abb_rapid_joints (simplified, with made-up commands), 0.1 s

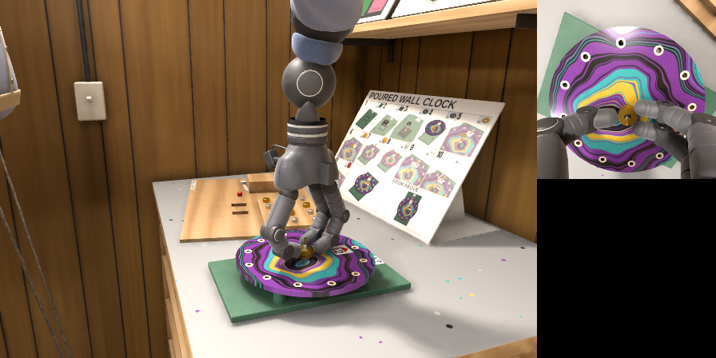R joints 88 46 -109 118 -72 -11 136, 621 -240 48, 0 0 -100, 91 40 0, 19, tips 0 -23 158, 15 19 160, -15 19 160. Torso joints 769. Camera 385 -804 337, 29 92 -27, 95 -30 0
MoveAbsJ [87.6,46.4,-109.2,117.5,-72.2,-11.2,135.8], v10, fine, tool0;
g_MoveTo 19.3;
Set_thumb [0.0,-22.8,158.2];
Set_index [15.2,18.6,159.7];
Set_middle [-15.2,19.2,159.9];
Set_torso [768.6];

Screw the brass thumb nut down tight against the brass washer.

MoveAbsJ [89.6,46.1,-111.2,117.9,-71.2,-10.3,113.2], v80, fine, tool0;
g_MoveTo 23.6;
Set_thumb [0.0,-24.5,158.1];
Set_index [15.2,22.1,159.7];
Set_middle [-15.2,22.0,159.9];
Set_torso [763.0];
